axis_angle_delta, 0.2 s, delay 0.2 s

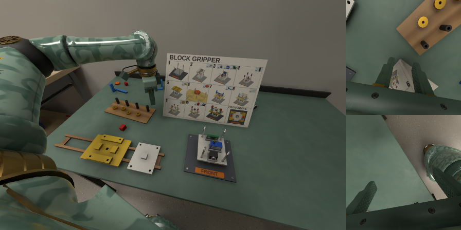R 387 -350 198, 1 0 -100, -100 5 -1, 110. L 502 318 122, 0 -1 -100, 72 69 -1, 35. Base. Head 29 46. Camera 185 39 445, 61 33 -72, 48 -88 0

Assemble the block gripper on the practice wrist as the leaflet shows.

right position: 0.0 0.0 0.0
left position: 1.7 5.5 -4.3; rotation: 0.03 -0.02 -1.00 16.5
head: -0.1 0.1
